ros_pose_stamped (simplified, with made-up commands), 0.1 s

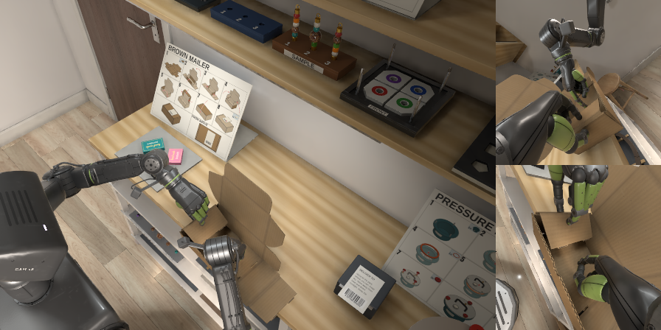R 405 -59 824, -17 -9 -98, 85 49 -19, 0, tips 33 78 95, 28 110 121, 5 41 64, -10 38 59, -22 37 54. L 438 86 872, 14 -27 -95, 1 96 -27, 11, tips 17 -27 122, 17 -62 123, 6 -43 71, -10 -40 63, -21 -40 56. Base. Camera 73 -475 1876, 47 46 -75, 69 -72 0
right_pose: {position: {x: 0.4049, y: -0.0593, z: 0.8236}, orientation: {x: -0.501, y: -0.860, z: 0.082, w: 0.052}}
right_gripper: {position: 0.0000}
right_thumb: {thumb_x: 0.0328, thumb_y: 0.0781, thumb_z: 0.0948}
right_index: {index_x: 0.0283, index_y: 0.1100, index_z: 0.1214}
right_middle: {middle_x: 0.0052, middle_y: 0.0406, middle_z: 0.0639}
right_ring: {ring_x: -0.0097, ring_y: 0.0376, ring_z: 0.0587}
right_little: {little_x: -0.0221, little_y: 0.0373, little_z: 0.0545}
left_pose: {position: {x: 0.4376, y: 0.0862, z: 0.8718}, orientation: {x: -0.006, y: 0.988, z: -0.136, w: 0.071}}
left_gripper: {position: 0.0106}
left_thumb: {thumb_x: 0.0173, thumb_y: -0.0273, thumb_z: 0.1225}
left_index: {index_x: 0.0169, index_y: -0.0622, index_z: 0.1227}
left_middle: {middle_x: 0.0062, middle_y: -0.0435, middle_z: 0.0712}
left_ring: {ring_x: -0.0095, ring_y: -0.0399, ring_z: 0.0631}
left_little: {little_x: -0.0210, little_y: -0.0399, little_z: 0.0565}
base: {forward: 0.0000, left: 0.0000, turn_left: 0.000}

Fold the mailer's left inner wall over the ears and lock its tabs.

right_pose: {position: {x: 0.4041, y: -0.0622, z: 0.8141}, orientation: {x: -0.500, y: -0.858, z: 0.104, w: 0.061}}
right_thumb: {thumb_x: 0.0329, thumb_y: 0.0784, thumb_z: 0.0951}
right_index: {index_x: 0.0280, index_y: 0.1108, index_z: 0.1212}
right_middle: {middle_x: 0.0052, middle_y: 0.0407, middle_z: 0.0638}
right_ring: {ring_x: -0.0097, ring_y: 0.0377, ring_z: 0.0586}
right_little: {little_x: -0.0219, little_y: 0.0373, little_z: 0.0544}
left_pose: {position: {x: 0.4431, y: 0.0841, z: 0.8605}, orientation: {x: -0.004, y: 0.987, z: -0.148, w: 0.058}}
left_gripper: {position: 0.0179}
left_thumb: {thumb_x: 0.0153, thumb_y: -0.0253, thumb_z: 0.1235}
left_index: {index_x: 0.0159, index_y: -0.0672, index_z: 0.1247}
left_middle: {middle_x: 0.0062, middle_y: -0.0435, middle_z: 0.0722}
left_ring: {ring_x: -0.0095, ring_y: -0.0399, ring_z: 0.0641}
left_little: {little_x: -0.0214, little_y: -0.0395, little_z: 0.0591}
base: {forward: 0.0000, left: 0.0000, turn_left: -0.001}
